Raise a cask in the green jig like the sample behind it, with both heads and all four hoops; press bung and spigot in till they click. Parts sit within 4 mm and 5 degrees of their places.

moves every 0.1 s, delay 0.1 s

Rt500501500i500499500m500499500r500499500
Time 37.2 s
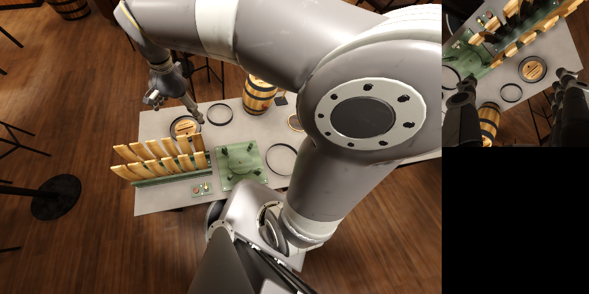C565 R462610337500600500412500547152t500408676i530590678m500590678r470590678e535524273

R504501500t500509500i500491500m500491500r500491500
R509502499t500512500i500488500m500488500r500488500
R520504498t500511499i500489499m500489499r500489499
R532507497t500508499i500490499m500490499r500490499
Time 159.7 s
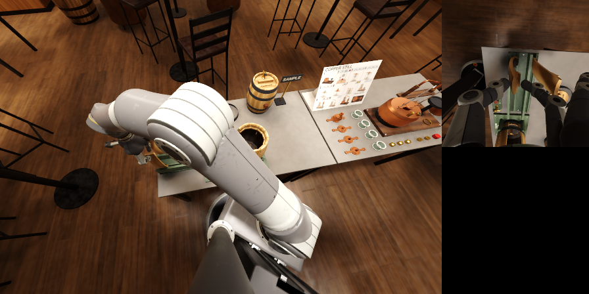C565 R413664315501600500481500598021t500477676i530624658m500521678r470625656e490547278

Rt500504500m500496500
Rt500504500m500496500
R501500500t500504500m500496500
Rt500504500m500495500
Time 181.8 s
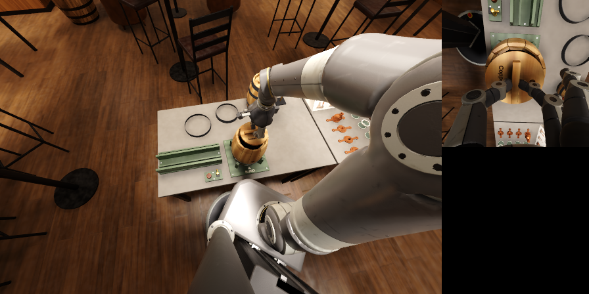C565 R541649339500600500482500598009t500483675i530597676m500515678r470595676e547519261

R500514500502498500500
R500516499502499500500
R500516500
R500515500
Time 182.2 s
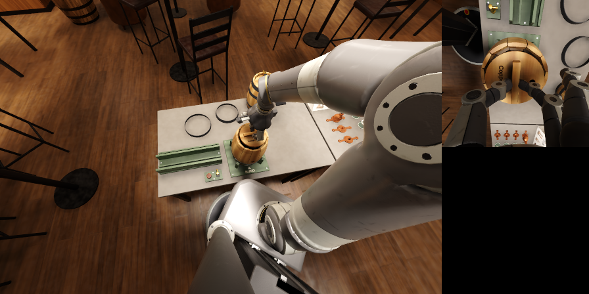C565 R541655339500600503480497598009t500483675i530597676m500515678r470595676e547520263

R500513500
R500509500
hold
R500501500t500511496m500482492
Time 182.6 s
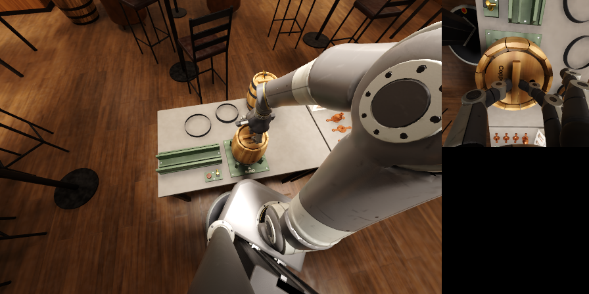C565 R541661339500600503480497598009t500483675i530597676m500515678r470595676e547521268

R500501500t500501500m500499500
Rt500498500m500501500
Rt500497500m500502500
Rt500496499m500503499
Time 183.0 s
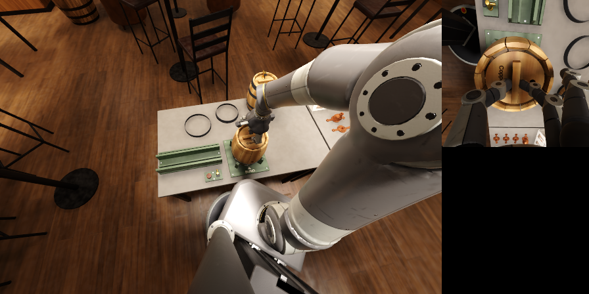C565 R541661339500600503480497598013t500481676i530597676m500517678r470595676e547521268

Rt500492500i500508496m500508500r500508496
Rt500492500i500516491m500509500r500518490
Ri500520487m500507500r500520488
Ri500516488m500503500r500515490
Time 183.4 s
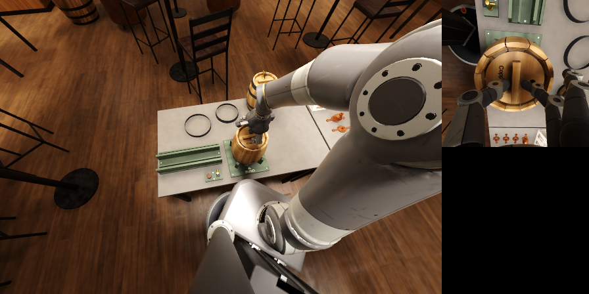C565 R541661339500600503480497598026t500475675i530604672m500524678r470603672e547521268

Ri500510492r500511492
Ri500508493r500508494
R499495501i500508493r500506496
R496488503499500500500i500505496r500505496
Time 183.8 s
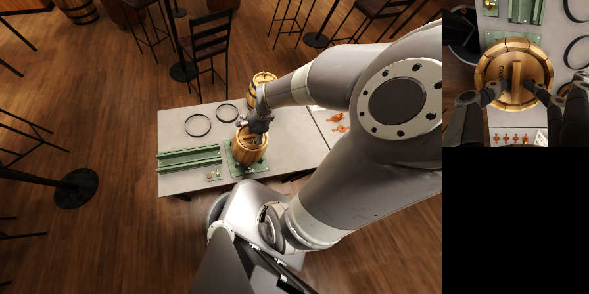C565 R541661339500600503480497598032t500472675i530618663m500527678r470620661e547521268

R488482508498500500500i500505496
R477480516497500500500i500505496
R466481524i500503497r500503497
R456485531
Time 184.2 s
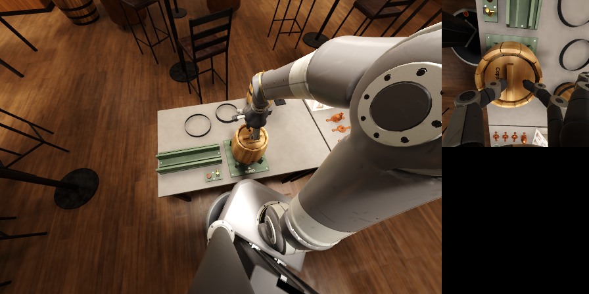C565 R535654343500600501480499598032t500471675i530622659m500527678r470622660e545521268

R450489534
R448492536i500501499
R448495536
R448497536e475519531
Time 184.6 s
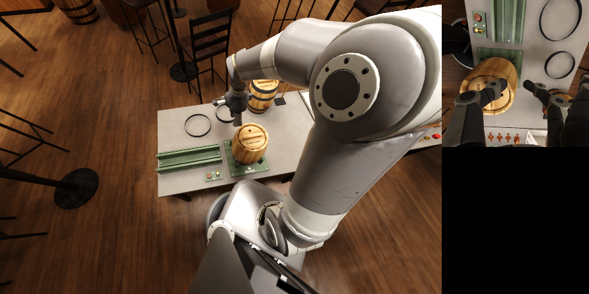C565 R514649357500600500480500598032t500471675i530624657m500527678r470622659e539525279

R450502534
R453510532501501500500
R459522529
R465535525
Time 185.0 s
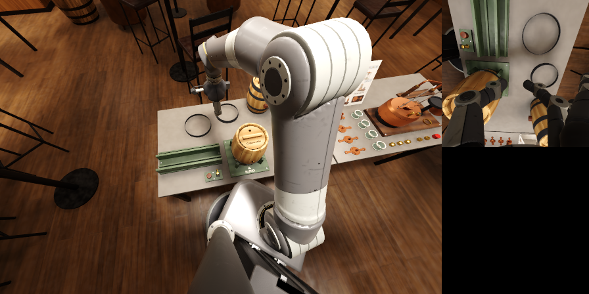C565 R492650372501600500481501598032t500471675i530624657m500527678r470622659e528535293

R470545521
R474552519501500501500
R475556518
R476556518
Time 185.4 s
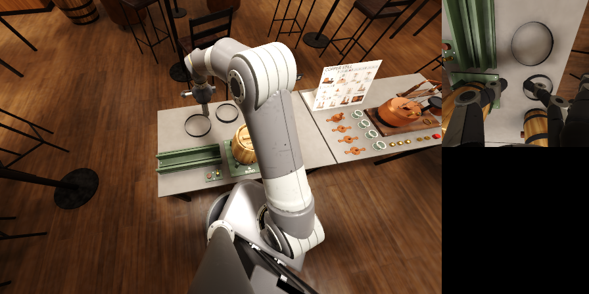C565 R477668382501600499481501598032t500472675i530624657m500527678r470622659e517551307

R476556517
R476556517
R478553517
R480548515501501501500
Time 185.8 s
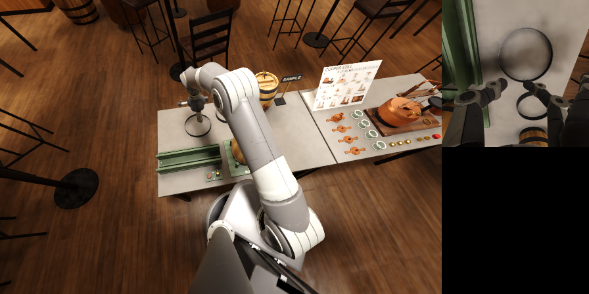C565 R466693390501600499481501598032t500472675i530624657m500527678r470622659e508572318

R485537512
R491524508
R496512504
hold
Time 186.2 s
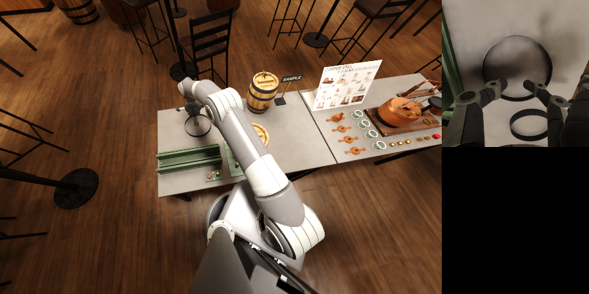C565 R459710395501600499482501598032t500472675i530624657m500527678r470622659e503591322

hold
hold
Rt500499501
R500500501t500486504m500514503r500502497
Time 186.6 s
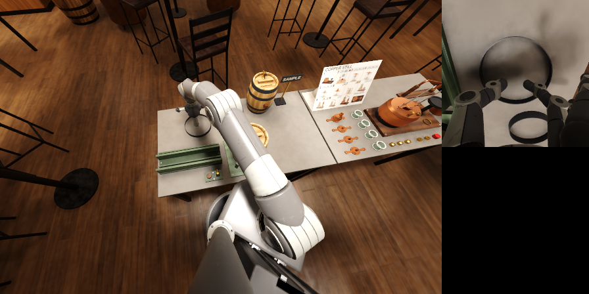C565 R458711395500600500482500598032t500472675i530624657m500527678r470622659e503592323

Rt500455503i500498501m500541502r500502498
Rt500427491i500496503m500568494r500499500
Rt500426480i500495502m500568485r500503496
Rt500446477m500553480r500498499
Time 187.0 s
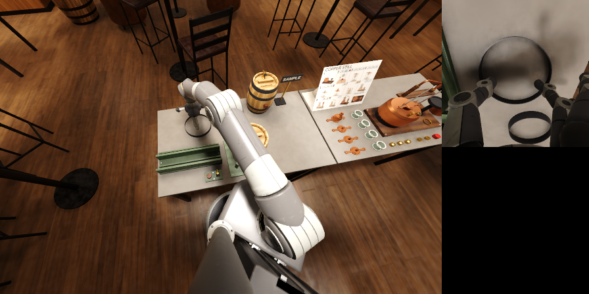C565 R458711395500600500482500598104t500436680i530622659m500563681r470620661e503592323

Rt500470482i500498500m500531483
Rt500486490m500515491
Rm500506496
Rt500495496
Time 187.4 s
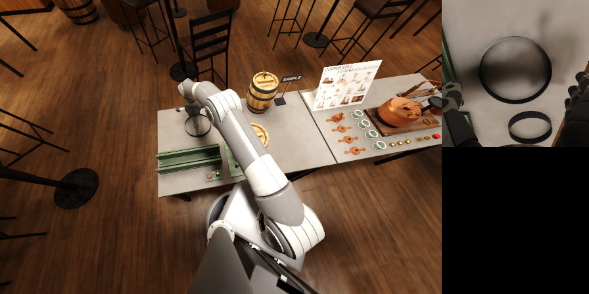C565 R458711395500600500482500598152t500385660i530618661m500617661r470617661e503592323

hold
Rt500499500i500499500r500499500
R501504500t500505504i500498502m500498502r500498502
R501509500501500500500t500502502i500499500m500498501r500499500
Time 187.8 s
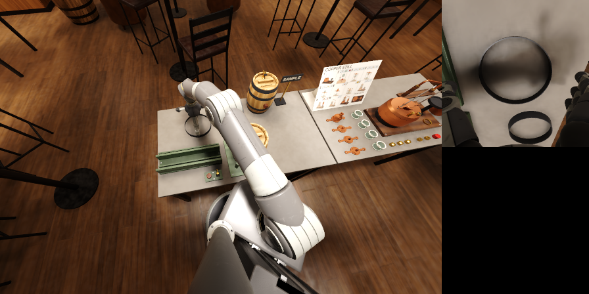C565 R458711396500600500482500598152t500380656i530616661m500618660r470616661e503592323

R501517500m500498501
R500522500501500501500
R500523501
R501520500501500500500t500506505i500495503m500496502r500495503
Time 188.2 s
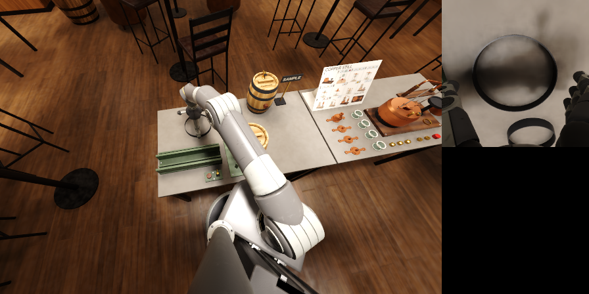C565 R458719396500600501482499598152t500382658i530614662m500616661r470614662e502596323

R501513500t500507506i500494504m500495503r500494504
R500506500m500495503
R500502500t500506505i500494504m500495503r500495504
Rt500506505i500495504m500496503r500495504
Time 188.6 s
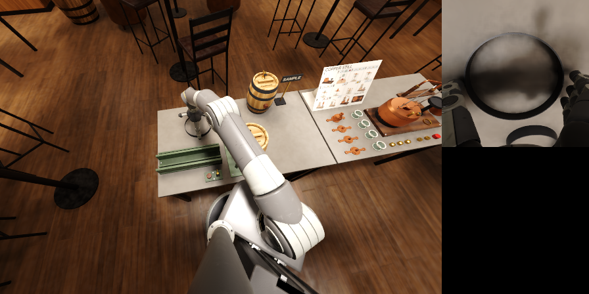C565 R459724396500600502482498598152t500388663i530609666m500611664r470609666e502601324

Rt500506505i500495504m500494505r500495504
Rt500502501i500496503m500495504r500494504
Ri500495504m500494504r500494504
Ri500495504m500499501r500495504
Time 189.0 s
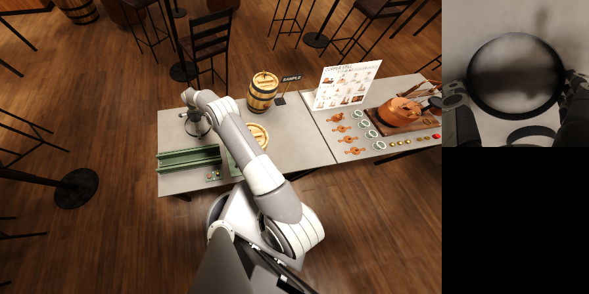C565 R459724396500600502482498598152t500392666i530604670m500607668r470603670e502601324

Ri500495503m500499500r500501500
Rt500504503i500498501m500497502r500498501
Rt500512507i500495502m500492504r500494502
Rt500520510i500491503m500489505r500489504
Rt500522510i500490504m500488505r500489504
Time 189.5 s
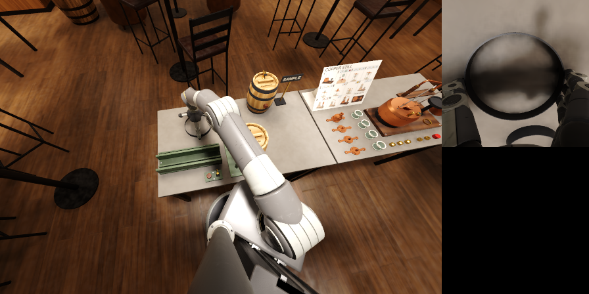C565 R459724396500600502482498598152t500392666i530601672m500605669r470601672e502600324

R500500500m500488506r500490505
R500498500t500521510i500490505r500489505
R500494500
R501486499499500500500m500487506
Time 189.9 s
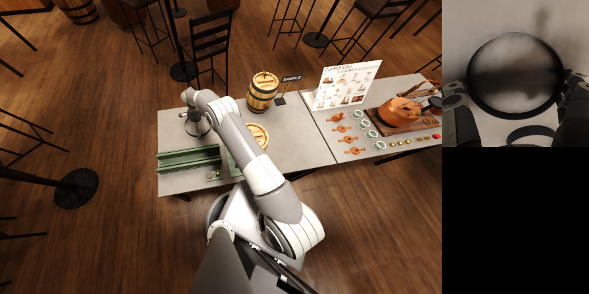C565 R459724396500600502482498598152t500394667i530601672m500605669r470601672e502600324

R504478498
R508468495
R513460491499500500500
R517452488
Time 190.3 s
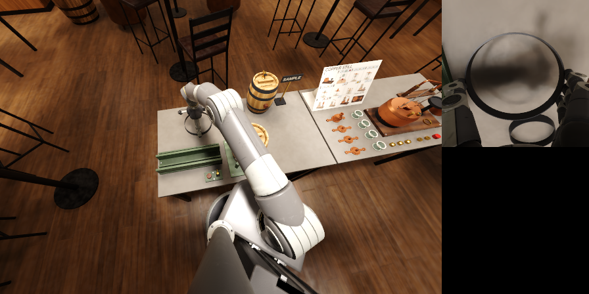C565 R461713394500600501482499598152t500394667i530600672m500604669r470600672e504592323

R521447486
R523445485
R523445484
R523445484
